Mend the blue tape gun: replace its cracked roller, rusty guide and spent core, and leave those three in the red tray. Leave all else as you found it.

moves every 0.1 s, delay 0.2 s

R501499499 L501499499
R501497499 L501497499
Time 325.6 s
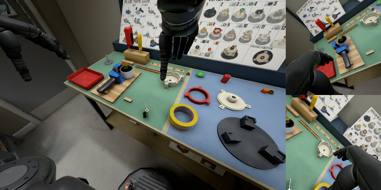C547 R517539317500600500536500593096t515488623i521606624m504606625r487607622l472604602e581503264 L429532315500600500464500407096t515512623i521394624m504394625r487393622l472396602e368533261 E521538

R500491498e498495499 L501491498e499494498
R500484497501500500500e497488498 L500484497501500500500e498486495
R500478497e497481496 L500479497e497478494
R500475497e496478494 L501475497e497472493
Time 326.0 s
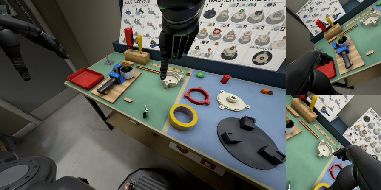C547 R517538317500600500536500593096t515488623i521606624m504606625r487607622l472604602e581503264 L429531315500600500463500407096t515512623i521394624m504394625r487393622l472396602e369533261 E521538

R501472498e495477494 L501471498e499467491
R501473499e495478494 L501471499e499467491
R501476500e496478495 L501474500e499471493
R501478500e496478495 L501477500e498475495
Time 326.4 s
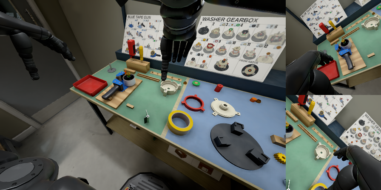C544 R519538323500600501537499593096t515488623i521606624m504606625r487607622l472604602e582506267 L431532321500600501463501407096t515512623i521394624m504394625r487393622l472396602e370533264 E521538

R501479500e497479496 L501479501e498477496
R501479500e497480496 L502479500e498476496
R501478500e497479496 L502478500e499475496
R502479500e497479497 L502478500e499476497
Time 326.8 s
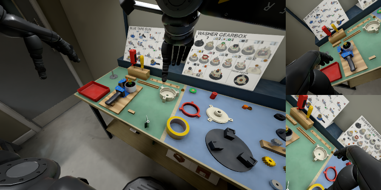C542 R521540327500600500537500593096t515488623i521606624m504606625r487607622l472604602e583508270 L433533326500600501463501407096t515512623i521394624m504394625r487393622l472396602e372531266 E521538

R502479500e497479497 L502478500e499476497
R502479500e497479497 L502478501e499476497
R501480500e497480498 L501478501e499477497
R501479501e497480499 L501478501e499477498
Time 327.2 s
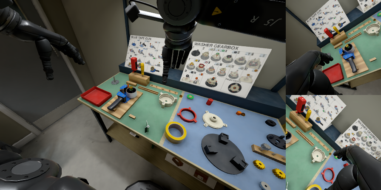C540 R523541331500600500537499593096t515488623i521606624m504606625r487607622l472604602e583509272 L435534329500600501463501407096t515512623i521394624m504394625r487393622l472396602e373530268 E521538

R501479501e497479499 L501479500e499477498
R502478501e498478498 L502477501e499476499
R502480500e498479499 L502479501e499478500
R502484500e499482500 L502484500e498483502
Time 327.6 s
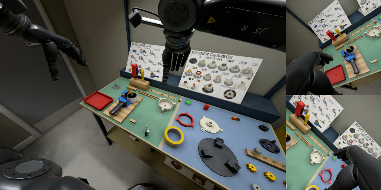C539 R524542334500600500537500593096t515488623i521606624m504606625r487607622l472604602e584510274 L436536333500600501463501407096t515512623i521394624m504394625r487393622l472396602e374530270 E521538

R501491500e499489501 L502490500499500500500e498490502
R501497500499500500500
hold
hold
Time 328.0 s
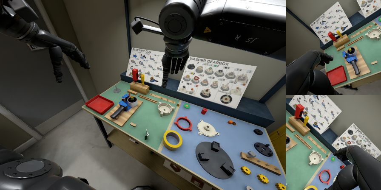C538 R525545336500600500537500593096t515488623i521606624m504606625r487607622l472604602e584511275 L437538334500600500463500407096t515512623i521394624m504394625r487393622l472396602e374530271 E521538

L501498499
hold
hold
B501504500
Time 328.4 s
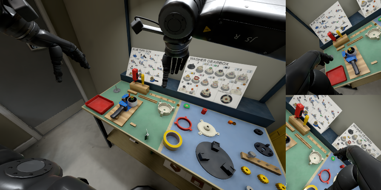C538 R525545336500600500537500593096t515488623i521606624m504606625r487607622l472604602e584511275 L437538334500600500463500407096t515512623i521394624m504394625r487393622l472396602e374529271 E521538

B502509499
R500499501 B503516498
R498499502500500500500 B505521497
B506527496
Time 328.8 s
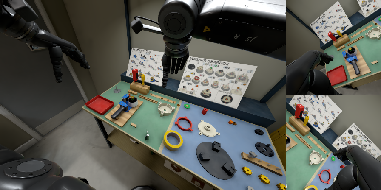C538 R524545336500600500537500593096t515488623i521606624m504606625r487607622l472604602e584511275 L436538335500600500463500407096t515512623i521394624m504394625r487393622l472396602e374530271 E521538

B507532496
B508538495
R501500500 B510542495
B511546494
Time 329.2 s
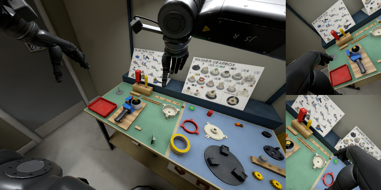C538 R524544336500600500537500593096t515488623i521606624m504606625r487607622l472604602e585511274 L436538335500600500463500407096t515512623i521394624m504394625r487393622l472396602e375530270 E521538

B511550494
B511553493
B512556493
B513558493
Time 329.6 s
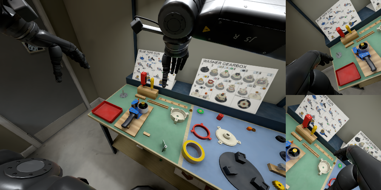C538 R524545336500600500537500593096t515488623i521606624m504606625r487607622l472604602e586511274 L436538334500600500463500407096t515512623i521394624m504394625r487393622l472396602e376530270 E521538

B514561492
B514561492
B514562492
B514561492
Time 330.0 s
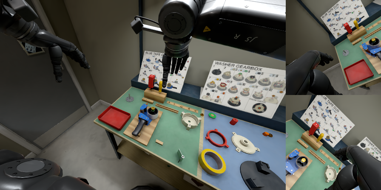C538 R524545336500600500537500593096t515488623i521606624m504606625r487607622l472604602e587511274 L436538334500600500463500407096t515512623i521394624m504394625r487393622l472396602e377530269 E521538

B513561492
B513560493
B513558493
B513555493
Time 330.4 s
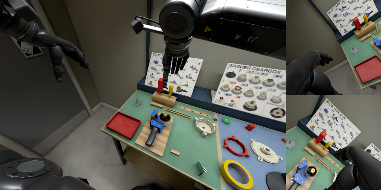C538 R525545336500600500537500593096t515488623i521606624m504606625r487607622l472604602e587511273 L437538334500600500463500407096t515512623i521394624m504394625r487393622l472396602e377529269 E521538

B512553493
B511549494
B510546494
B509541495
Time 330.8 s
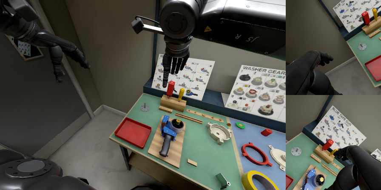C538 R525545336500600500537500593096t515488623i521606624m504606625r487607622l472604602e587511273 L437538334500600500463500407096t515512623i521394624m504394625r487393622l472396602e377529269 E521538

B508536495
B507531496
B506525497
B504519498
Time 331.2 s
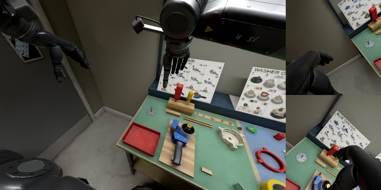C538 R525545336500600500537500593096t515488623i521606624m504606625r487607622l472604602e587511274 L437538334500600500463500407096t515512623i521394624m504394625r487393622l472396602e376529270 E521538

B503514498
B501508499
hold
hold
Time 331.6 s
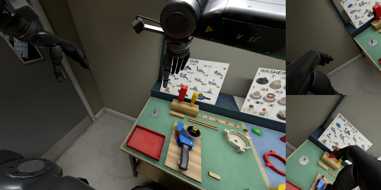C538 R525545336500600500537500593096t515488623i521606624m504606625r487607622l472604602e586511274 L437538334500600500463500407096t515512623i521394624m504394625r487393622l472396602e375529270 E521538

hold
hold
hold
E499500
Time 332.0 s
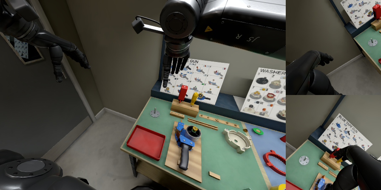C538 R525545336500600500537500593096t515488623i521606624m504606625r487607622l472604602e584511275 L437538334500600500463500407096t515512623i521394624m504394625r487393622l472396602e374529271 E521538

E484504
E456512
E421523
E392531
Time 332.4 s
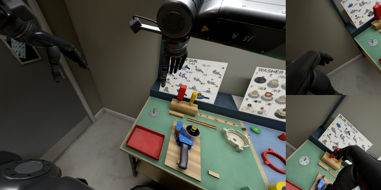C539 R522545337500600500534500594096t515488623i521606624m504606625r487607622l472604602e583511277 L434538333500600500466500406096t515512623i521394624m504394625r487393622l472396602e373529268 E520539

E377536
E378535
E398529
E432519
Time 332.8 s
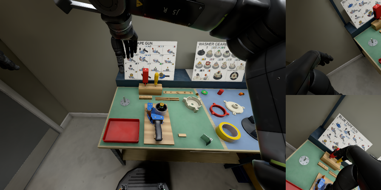C546 R475542338500600500492500600096t515488623i521606624m504606625r487607622l472604602e555508309 L396535297500600500508500400096t515512623i521394624m504394625r487393622l472396602e368527213 E495546

hold
hold
hold
hold
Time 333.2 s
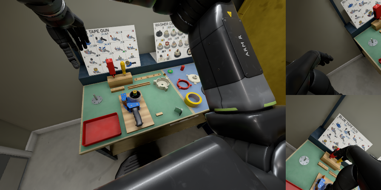C550 R445540327500600500464500593096t515488623i521606624m504606625r487607622l472604602e530507323 L381534266500600500536500407096t515512623i521394624m504394625r487393622l472396602e379525177 E478551

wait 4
Li501500500m501500500r500516501l500505502
Li502500500r500543492l502529507
Li502500500m502500500r502562465l506558491
Lr503548448l507558463
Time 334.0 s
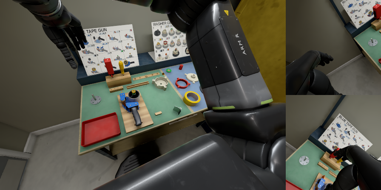C551 R444540327500600500463500593096t515488623i521606624m504606625r487607622l472604602e529507323 L381534265500600500537500407096t515512623i521394624m504394625r487397622l472397603e379525176 E478551

Ll505533455
Ll501507467
Ll500500489
Lr500499495l500500495
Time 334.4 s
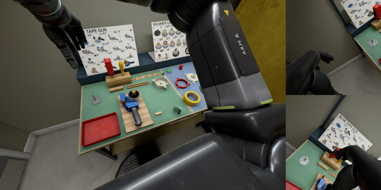C551 R444540327500600500463500593096t515488623i521606624m504606625r487607622l472604602e529507323 L381534265500600500537500407096t515512623i523394624m506394625r490460574l479462573e379525176 E478551

Rt511507502i500505498m500502500
Rt543532499i502515493m500510498r500506498l499501499
Rt559563483i504530481m500524494r498514495l496506496
Rt545585463i505529479m500538483r496528485l492513489
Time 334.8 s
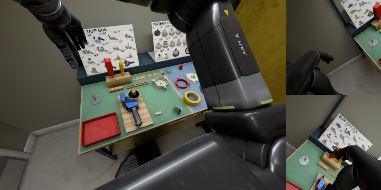C551 R444540327500600500463500593096t517489624i521607624m504607625r487607622l472604602e529507323 L381534265500600500537500407096t515512623i523394624m506394625r490460567l478461560e379525176 E478551

Rt501586453i504524479m500534480r496529480l491515487
Rt483556467i502511488m501517488r497521484l492513487
Rt484525485i501503497m501508492r499507494l495508492
Rt491506498i498495506m500499500
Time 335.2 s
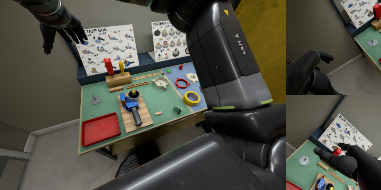C551 R444540327500600500463500593061t580561600i525636606m504639615r485628612l467611598e529507323 L381534265500600500537500407096t515512623i523394624m506394625r490459566l478461560e379525176 E478551

Rt496491507i492468522m499471517r501481514l499501498
Rt490477511i491435528m499418513r503436517l503468516
Rt481463509i494425518m502401475r506406486l512429505
Rt469456498i498441504m503429452r506422454l516424475
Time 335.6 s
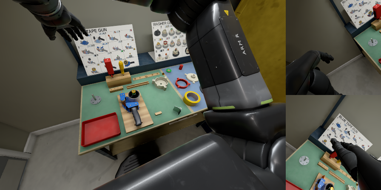C551 R444540327500600500463500593024t558599580i523632609m504643610r483637605l461621588e529507323 L381534265500600500537500407096t515512623i523394624m506394625r490459566l478461560e379525176 E478551

Rt473465493i499470497r504463452l511452458
Rt484479495i500489498m501496484l506487467
Rt493494496i500497499m500499495r500499493l503500487
Rt497498498i500497499r500501495l501500495
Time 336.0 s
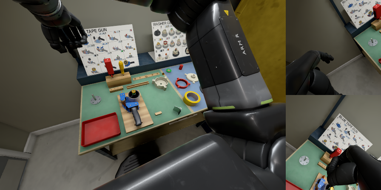C551 R444540327500600500463500593000t534559586i517558627m506545583r490541583l473542583e529507323 L381534265500600500537500407096t515512623i523394624m506394625r490459566l478461560e379525176 E478551

R501500500499500501500t498498499i500496499
R501504499496501502500t498498499
R501509496491501504500e504505505
R501514493486502507500e509507507
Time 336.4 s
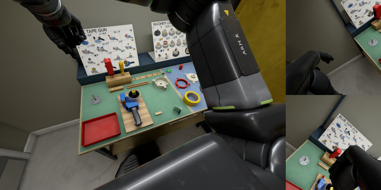C551 R444540327500600500463500593000t522545581i517549625m506544574r490540567l478538560e529507323 L381534265500600500537500407096t515512623i523394624m506394625r490459566l478461560e379525176 E478551

R501517489481504509500e512511510
R502520484475506511500e515517513
R502519480469509513500e519519514
R503518477463512514500e523523515
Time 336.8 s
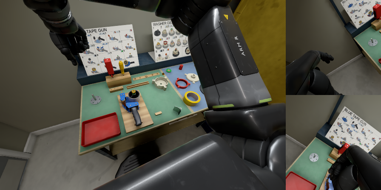C551 R443546323491598482465514593000t521544580i517548625m506544574r490540566l478538559e533510326 L381534265500600500537500407096t515512623i523394624m506394625r490459566l478461560e379525176 E478551

R504513474458516513500e526526515
R506508473452519512500e530531515
R508501475446523511500e533533513
R510494480441527508500e538536511
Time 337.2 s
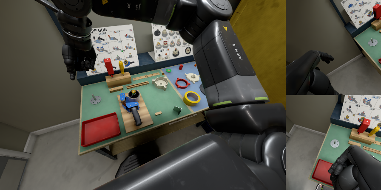C551 R443552313471580447472546584000t521544580i517548625m506544574r490540566l478538559e542519332 L381534265500600500537500407096t515512623i523394624m506394625r490459566l478461560e379525176 E478551

R511488489438529505500e540536507
R513485500434531501500e542539504
R515485512430532497500e544539499 Le499501500
R518488524427533494500e546535494
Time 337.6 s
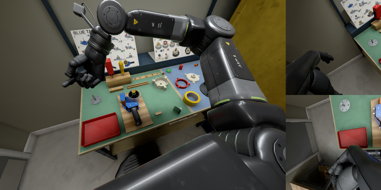C551 R444548302435510425485595526000t521544580i517548625m506544574r490540566l478538559e557533337 L381533265500600500537500407096t515512623i523394624m506394625r490459566l478461560e379525176 E478551

R520499534426533491500
R524507542424532490500
R528520545424531489500
R532532545426529488500
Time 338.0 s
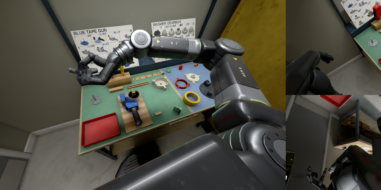C551 R450543313409464481483577438000t521544580i517548625m506544574r490540566l478538559e576547335 L381534265500600500537500407096t515512623i523394624m506394625r490459566l478461560e379526176 E478551

R536543541427529487500
R539551533431527488500
R541556524435527489500
R542558514439526489500
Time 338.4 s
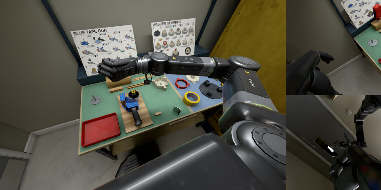C551 R462556333412498547453493412000t521544580i517548625m506544574r490540566l478538559e593558326 L381534265500600500537500407096t515512623i523394624m506394625r490459566l478461560e378526176 E478551

R541556504445524489500
R540552497450523490500
R537545492457520491500
R533539489463518491500
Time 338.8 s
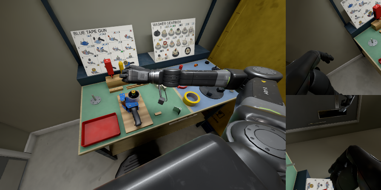C551 R480582340436558551424445466000t521544580i517548625m506544574r490540566l478538559e606561316 L381534265500600500537500407096t515512623i523394624m506394625r490459566l478461560e378526176 E478551

R527531488470515492500
R521524488477512494500
R515516491484508495500
R508509495491505497500e504501496
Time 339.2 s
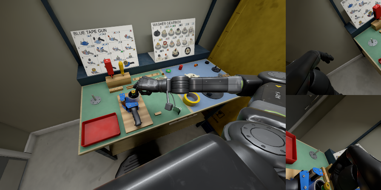C551 R494600334455586525415450518000t521544580i517548625m506544574r490540566l478538559e613560308 L381534265500600500537500407096t515512623i523394624m506394625r490459566l478461560e378526176 E478551

R503503499e502503498
hold
hold
hold
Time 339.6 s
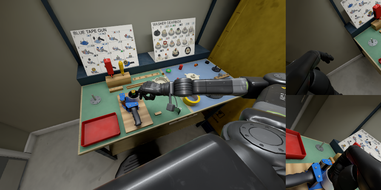C551 R499604331460591515415458532000t521544580i517548625m506544574r490540566l478538559e615559306 L381533265500600500537500407096t515512623i523394624m506394625r490459566l478461560e378525176 E478551

hold
hold
hold
R500499502
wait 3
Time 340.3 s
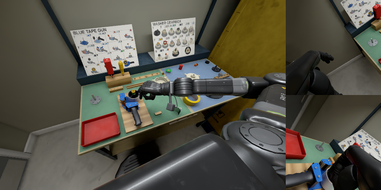C551 R499604331460591515415458532000t521544580i517548625m506544574r490540566l478538559e615559306 L381533265500600500537500407096t515512623i523394624m506394625r490459566l478461560e378525176 E478551

hold
L499501502
L496504504501500499500
L493507507501500497500
L490511509502500496500
L489515512502501495500
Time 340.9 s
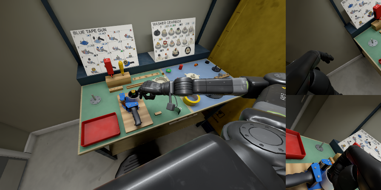C551 R499604331460590515415457532000t521544580i517548625m506544574r490540566l478538559e615559306 L380534265501600501537501407096t515512623i523394624m506394625r490459566l478461560e378526176 E478551

L488519515502501495500e487525514
L487522519502501494500e486528518
L487526523502502493500e486532520
L489531527502503493500e487534524
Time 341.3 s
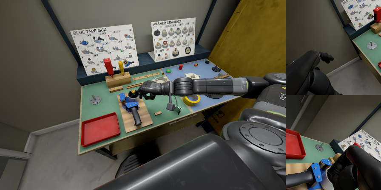C551 R499604331460591515415457532000t521544580i517548625m506544574r490540566l478538559e615559306 L376541270508600504536501407096t515512623i523394624m506394625r490459566l478461560e374534180 E478551

R500500501 L493535532502503493500e487538528
L498538537501504493500e489540532
L504540542501505493500
L511542546500507494500
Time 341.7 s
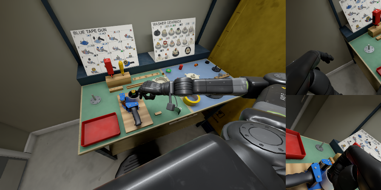C551 R499604331460591515415458532000t521544580i517548625m506544574r490540566l478538559e615559306 L372555282519598506532499405096t515512623i523394624m506394625r490459566l478461560e368549190 E478551

L519543550500508495500
L526542552500509496500
L535541553500510497500
L544539553499511498500
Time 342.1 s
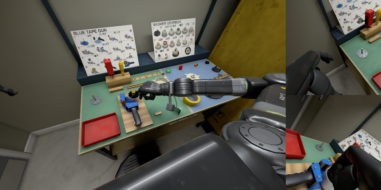C551 R499605331460591515415458532000t521544580i517548625m506544574r490540566l478538559e615559305 L378572301528596503522497403096t515512623i523394624m506394625r490459566l478461560e366566207 E478551

L552535553499512500500
L558531551500513501500
L564527547501513503500
L568523543502514504500
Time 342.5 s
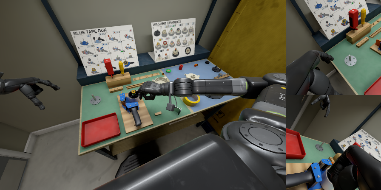C551 R499605331460591515415458532000t521544580i517548625m506544574r490540566l478538559e615559305 L396588322530595496505494400096t515512623i523394624m506394625r490459566l478461560e371579230 E478551

L571519538502514505500
L572515533502514506500
L570510527503514507500
L569507522504514507500
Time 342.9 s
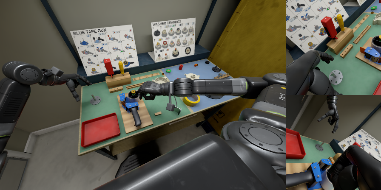C551 R499605331460591515415458532000t521544580i517548625m506544574r490540566l478538559e615559305 L424598339524597492486495401096t515512623i523394624m506394625r490459566l478461560e382585252 E478551

L564505517505512507500
L559503512505511507500
L553501509505511507500
L546500506504510506500
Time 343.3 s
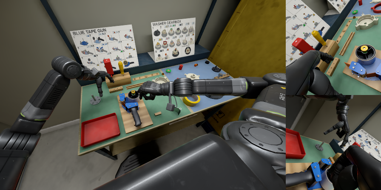C551 R499605331460591515415458532000t521544580i517548625m506544574r490540566l478538559e615559305 L448601347514599493469497405096t515512623i523394624m506394625r490459566l478461560e396586268 E478551

L539499503504508505500
L532499501504506504500
L524498501503505503500
L516499500502503502500
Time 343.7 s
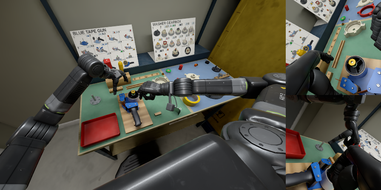C551 R498605331460591515415458532000t521544580i517548625m506544574r490540566l478538559e614559305 L470602351503600498455499410096t515512623i523394624m506394625r490459566l478461560e407585277 E478551

L508499499
hold
hold
hold
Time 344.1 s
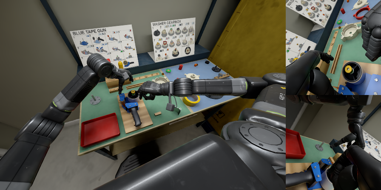C551 R498605331460591515415458532000t521544580i517548625m506544574r490540566l478538559e614559305 L475602351500600500452500412096t515512623i523394624m506394625r490459566l478461560e411584280 E478551

hold
L499498498
hold
L499498498
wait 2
R494508496501500502500 L500500499
R488518494502500504500 L501502499
R483526491502500506500 L502504500
R482528490503500507500 L503504500
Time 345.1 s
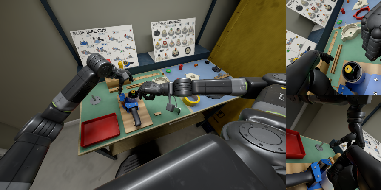C551 R498606331459590516416457532000t521544580i517548625m506544574r490540566l478538559e614560305 L475601351500600500452500412096t515512623i523394624m506394625r490459566l478461560e411584280 E478551

R484526491503500507500 L503504500
R488519493502500506500 L503505500500501500500
R493510496 L504505500
L504506500
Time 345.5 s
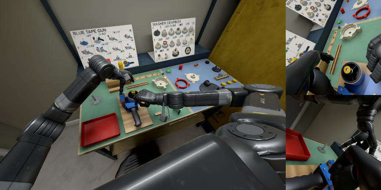C551 R491617328451585518420448530000t521544580i517548625m506544574r490540566l478538559e610574306 L477603352500600500452500412096t515512623i523394624m506394625r490459566l478461560e412585280 E478551

R499499499 L504506500
L504507501
L505507501
L505508501
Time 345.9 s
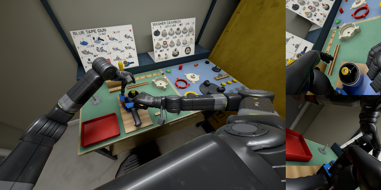C551 R489619327449584519422446530000t521544580i517548625m506544574r490540566l478538559e609578305 L478606352500600500452500413096t515512623i523394624m506394625r490459566l478461560e414586280 E478551

L505508500
L504507500
L504506500
L504506501
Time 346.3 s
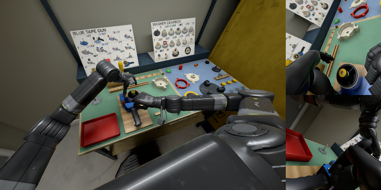C551 R489620327449584519422446530000t521544580i517548625m506544574r490540566l478538559e609578305 L481610353500600500452500412096t515512623i523394624m506394625r490459566l478461560e416588280 E478551

L504506501
L503505500
L502504500
L503504500
